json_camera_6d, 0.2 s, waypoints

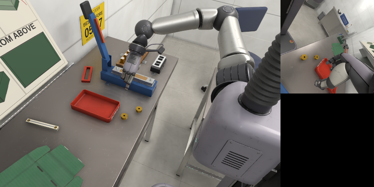R -40 -43 813, -22 68 70, -30 63 -71, 36, tips 12 5 104, 13 73 106, 5 36 62, -8 34 55. Base. Camera 645, 10 -72 -69
{"arm": {"position": [-0.040, -0.043, 0.813], "rotation": [0.930, 0.361, -0.064, -0.295, 0.634, -0.715], "gripper": 0.036, "thumb": [0.012, 0.005, 0.104], "index": [0.013, 0.073, 0.106], "middle": [0.005, 0.036, 0.062], "ring": [-0.008, 0.034, 0.055]}, "base": [0.000, 0.000, 0.000]}

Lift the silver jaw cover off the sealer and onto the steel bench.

{"arm": {"position": [-0.031, -0.089, 0.862], "rotation": [0.926, 0.341, -0.159, -0.349, 0.622, -0.701], "gripper": 0.037, "thumb": [0.012, 0.006, 0.104], "index": [0.013, 0.073, 0.106], "middle": [0.006, 0.036, 0.062], "ring": [-0.008, 0.034, 0.055]}, "base": [0.000, 0.000, 0.000]}
